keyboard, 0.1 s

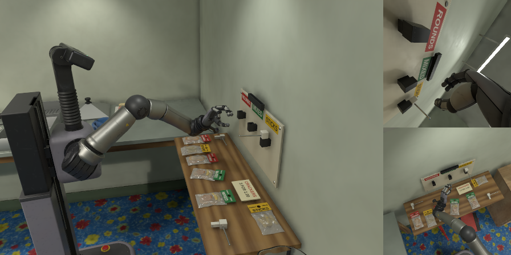R 128 452 1062, 59 1 -81, 18 -98 12, 27, tips 12 19 105, 20 59 105, 5 59 105, -8 34 55. Base. Camera 688, -1 41 91, 100 2 0

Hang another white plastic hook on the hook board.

> a5 f6 s8 i2 j4 x1
